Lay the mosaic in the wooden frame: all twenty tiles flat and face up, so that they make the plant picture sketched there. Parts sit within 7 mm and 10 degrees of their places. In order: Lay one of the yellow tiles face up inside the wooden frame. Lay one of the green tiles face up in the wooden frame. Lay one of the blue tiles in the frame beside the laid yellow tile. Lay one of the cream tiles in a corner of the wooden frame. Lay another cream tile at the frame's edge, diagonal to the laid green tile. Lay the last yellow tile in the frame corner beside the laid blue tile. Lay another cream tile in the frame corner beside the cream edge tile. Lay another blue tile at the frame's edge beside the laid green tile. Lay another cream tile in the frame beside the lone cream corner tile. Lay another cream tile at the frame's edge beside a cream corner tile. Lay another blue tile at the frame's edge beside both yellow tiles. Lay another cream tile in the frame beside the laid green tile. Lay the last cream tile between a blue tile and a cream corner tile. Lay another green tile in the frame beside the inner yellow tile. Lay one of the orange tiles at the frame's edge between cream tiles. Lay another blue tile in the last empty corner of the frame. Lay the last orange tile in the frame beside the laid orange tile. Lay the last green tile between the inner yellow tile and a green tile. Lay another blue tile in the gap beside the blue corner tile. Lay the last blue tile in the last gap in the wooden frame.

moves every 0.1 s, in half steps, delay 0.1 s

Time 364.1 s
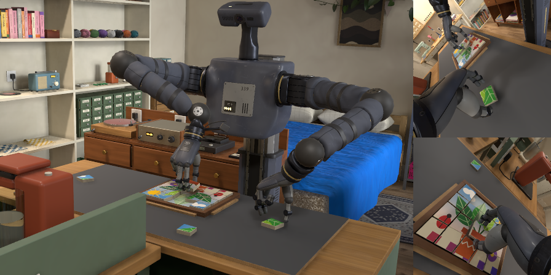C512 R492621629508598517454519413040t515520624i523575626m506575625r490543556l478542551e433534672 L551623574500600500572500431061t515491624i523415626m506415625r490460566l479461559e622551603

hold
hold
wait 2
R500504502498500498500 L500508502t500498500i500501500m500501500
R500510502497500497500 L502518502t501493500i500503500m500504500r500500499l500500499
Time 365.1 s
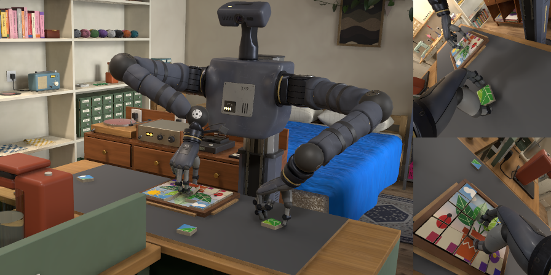C512 R492624629510598515454518413040t515520624i523575626m506575625r490543556l478542551e432536672 L551627574500600500572500431054t515486624i523418625m506418625r490460566l479461559e622552603

L500506500i500499500m500499500
hold
R500500500
hold
hold
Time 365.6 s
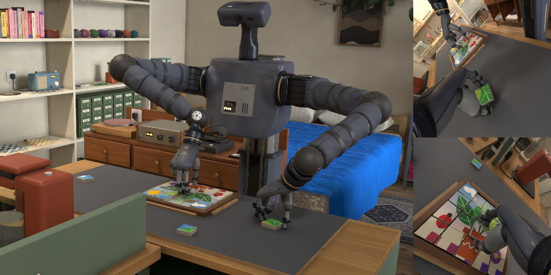C512 R492625629510598514454517413040t515520624i523575626m506575625r490543556l478542551e432537672 L551629574500600500572500431056t515488624i523418625m506418625r490460566l478461560e621553603

hold
R500500500t500508499i500496499m500496499 Lt500491500i500508500m500508500
R500502500t501500500i500499500m500499500 L498500500t500497500i500501500m500501500
Rt500499500i500502500m500502500 Lt500492499i500503500m500503500r500500499l501499499
Rt500498500i500503500m500503500 Lt500496500i500504500m500504500r499500500
R500498500t500497500i500504500m500504500 Li500505500m500505500r499500500
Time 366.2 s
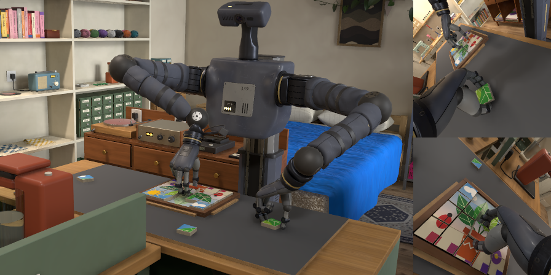C512 R492625629510598514454517413043t515518625i524576626m507576625r490543556l478542551e432537672 L551629574500600500572500431048t515483624i523421625m506421625r490460566l479461560e621553602

R502492502t500492500i500507500m500507500r500499502l500499501 Lt500501500i500504500m500505500r500500501
R500482502t500493500r500497503l501497503 L500498500t500496499i500501500m500501500r501500500
R498476502500502500500r500498506l500499504 L500494500t501489498i500503500m500503499r500500497l500500498
R485480505502510502500m500501500r500499504l501499503 L500482500t501482496i500505499m500505498r500500497
